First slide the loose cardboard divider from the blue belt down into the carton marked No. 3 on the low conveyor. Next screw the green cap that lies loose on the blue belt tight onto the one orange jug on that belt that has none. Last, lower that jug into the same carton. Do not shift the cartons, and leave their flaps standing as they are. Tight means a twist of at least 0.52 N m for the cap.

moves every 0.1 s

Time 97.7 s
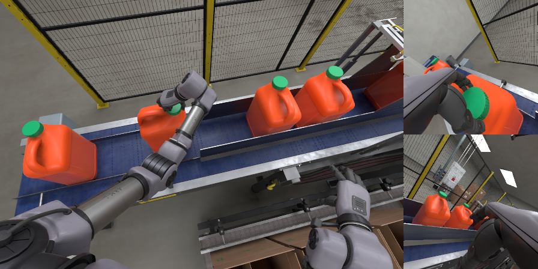C565 R601645271518590539539457582096t515488623i526605624m505606625r484606622l460602603e552652169 L467671361500600500598500479073t515496624i525408625m505408625r489460566l473462560e467635279 E526566

Lt500494500i500505500m500505500
Lt500494500i500505500m500505500
Lt500499500i500501500m500501500
Lt501484499i499508500m500507499r500500499l500500499
Lt502467495i499516500m500515498r500500497l500500497
Lt503455489i498522498m500521496
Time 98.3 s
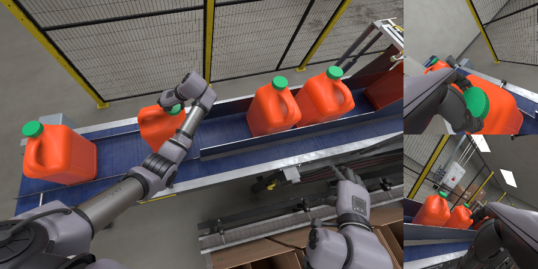C565 R601645271518590539539457582096t515488623i526605624m505606625r484606622l460602603e552652169 L467671361500600500598500479063t515491624i524413625m505412625r489460565l473462558e467635279 E526566

Li498522498m500521496r500500497l500500497
Lt504456488i498524497m500523495r500500497l500500498
Ll500500498
Lr500500497l500500498
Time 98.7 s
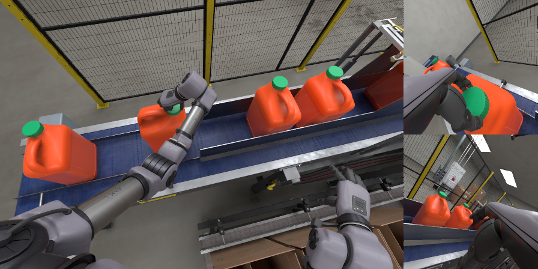C565 R601645271518590539539457582096t515488623i526605624m505606625r484606622l460602603e552652169 L467671361500600500598500479062t514490624i524413625m505412625r489460561l473462555e467635279 E526566

hold
Lt505456488r500499497l500499498
hold
hold
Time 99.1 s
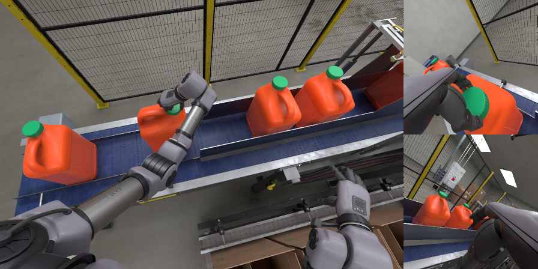C565 R601645271518590539539457582096t515488623i526605624m505606625r484606622l460602603e552652169 L467671361500600500598500479062t514490624i524413625m505412625r488459557l473461553e467635279 E526566

Lr500499498l500499498
L500501500500502500500
L500503500500508500500
L500506500500517500500
L500507499500530500500
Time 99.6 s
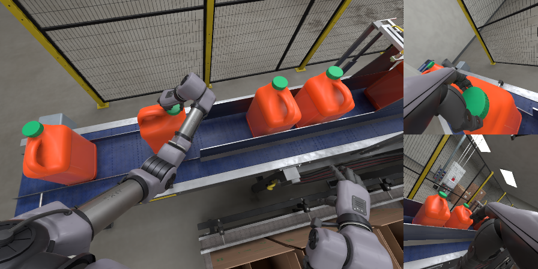C565 R601645271518590539539457582096t515488623i526605624m505606625r484606622l460602603e552652169 L467672362500600501595500468062t514490624i524413625m505413625r488458556l472461551e466637276 E526566

L500507498499541500500
L500507497499545501500
L499507498500546501500t506456488m500522496r500499500l500499500
L499507498500546500500
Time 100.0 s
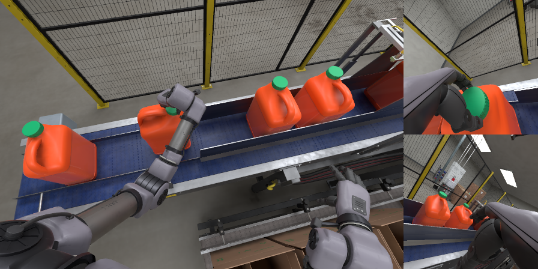C565 R601645271518590539539457582096t515488623i526605624m505606625r484606622l460602603e552652169 L467672361500600500557500418062t514491624i524414625m505413625r488458556l472460551e459645266 E526566

L499507498500548500500
L499507499500547500500
L499507499500546499500
L499507499500539499500
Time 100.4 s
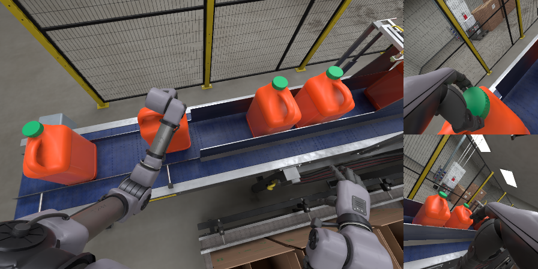C565 R601645271518590539539457582096t515488623i526605624m505606625r484606622l460602603e552652169 L467672361500600500491500400062t517491624i524414625m505414625r488457556l472460551e443649263 E526566

L499506498500530500500
L500506498500518499500t499454487m500518496
L501506498500507499500t496454487
Lt494454487
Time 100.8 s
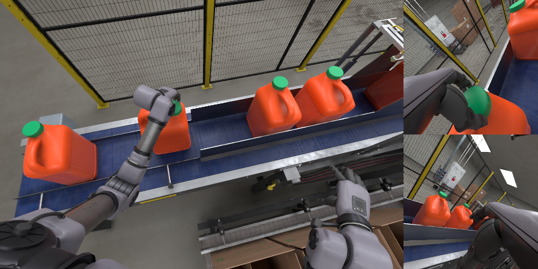C565 R601645271518590539539457582096t515488623i526605624m505606625r484606622l460602603e552652169 L467672361500600500465500406061t523491624i524414625m505415625r488457556l472460551e436649265 E526566

L501506499
L501506499500504500500t493455487
L501506499500507500500t492454487
L500506499500510500500
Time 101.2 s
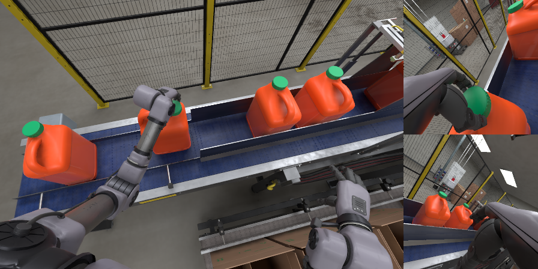C565 R601645271518590539539457582096t515488623i526605624m505606625r484606622l460602603e552652169 L467672361500600500463500407062t521491624i524414625m505415625r488457556l472460551e435649265 E526566

L500506499500511500500
L500506499500510500500t492454488i499522498
hold
Lt491454487i499522497
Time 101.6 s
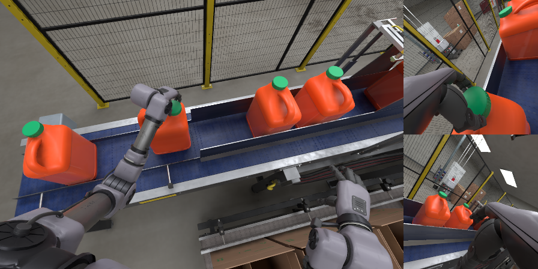C565 R601645271518590539539457582096t515488623i526605624m505606625r484606622l460602603e552652169 L467672361500600500455500411062t521491624i524414625m505415625r488457556l472460551e433648266 E526566

Lt491454487i499522497
Lt491455487i499522497m501519496
Lt497466493i500517499m501514498
Lt498488499i500506500m500505499
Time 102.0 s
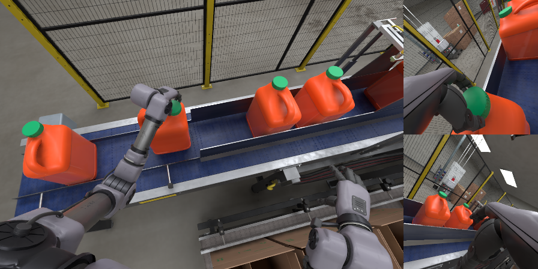C565 R601645271518590539539457582096t515488623i526605624m505606625r484606622l460602603e552652169 L467672361500600500455500411062t518492624i524414625m505415625r488457556l472460551e433648266 E526566

L500505499t501500500i500499500m500500501
Lm500499500
Lt500499500i500499500m500499500
Lt500499500i500499500m500499500
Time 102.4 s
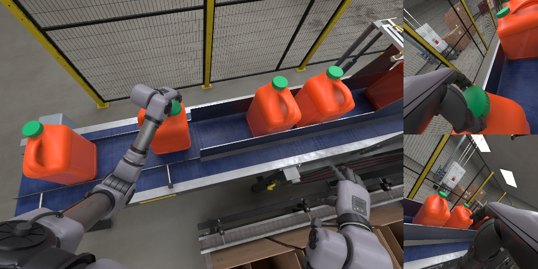C565 R601645271518590539539457582096t515488623i526605624m505606625r484606622l460602603e552652169 L467673361500600500453500412066t519494624i524412625m505413625r488457556l472460551e433648266 E526566

Lt500502500i500497500m500497500
Lt499506500i501493500m500493500r500501503l500501502
Lt497509500i501491500m500490500r500501505l500501504
Lt497509500i501491500m500490500r500501505l500501504
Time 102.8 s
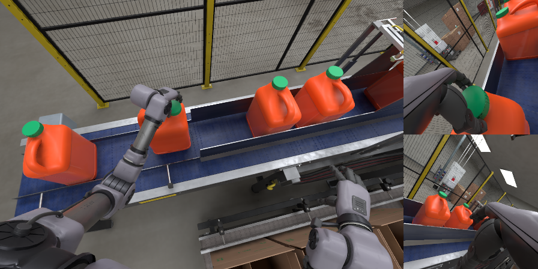C565 R601645271518590539539457582096t515488623i526605624m505606625r484606622l460602603e552652169 L467673361500600500452500412079t518500624i525405625m505406625r488458558l472461553e432648266 E526566

Lr500501505l500501505
Lt499501500i500498500m500498500r500501505l500501504
Lt499499500i500501500m500501500r500501504l500501503
Li500502500m500502500l500501502
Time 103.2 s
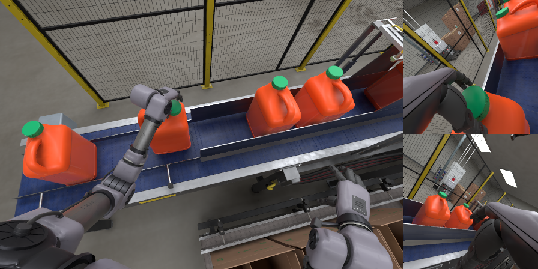C565 R601645271518590539539457582096t515488623i526605624m505606625r484606622l460602603e552652169 L467673361500600500452500412088t516504624i525400625m505401625r489460565l473462558e432648266 E526566

L500499500i500503500m500502500
L500498500
L500497500
L500496500r500500501
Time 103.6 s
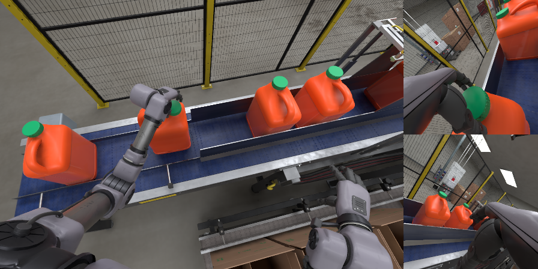C565 R601645271518590539539457582096t515488623i526605624m505606625r484606622l460602603e552652169 L467672361500600500452500412086t515504624i525403625m505402625r489460565l473462559e432648266 E526566

L500494500
L500489500500498500500
L499484500500496500500
L497481499500493500500
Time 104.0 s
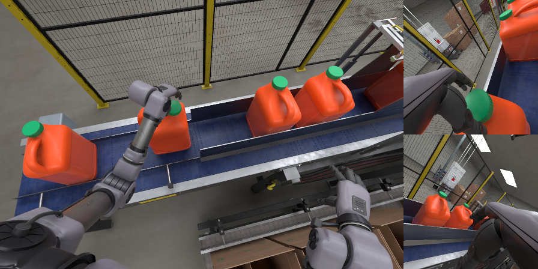C565 R601645271518590539539457582096t515488623i526605624m505606625r484606622l460602603e552652169 L466667361500600501456500410086t515504624i525403625m505402625r489460566l473462559e433648267 E526566

L494480499500490500500
L490484498500487500500
L486489498499484500500
L482493497499482500500
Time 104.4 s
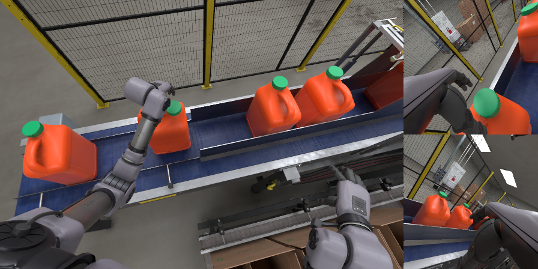C565 R601645271518590539539457582096t515488623i526605624m505606625r484606622l460602603e552652169 L461660360500600500476500403086t515504624i525403625m505402625r489460566l473462559e433647267 E526566

L481495497500482500500
L481495497500481501500
L482495497500482501500
L483496497500483500500
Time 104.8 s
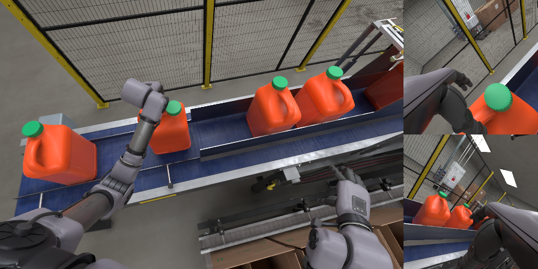C565 R601645271518590539539457582096t515488623i526605624m505606625r484606622l460602603e552652169 L453658358500600500504500400086t515504624i525403625m505402625r489460566l473462559e431648266 E526566

L484496497500485500500
L489497498500489501500
L493498499500493501500
L497499500
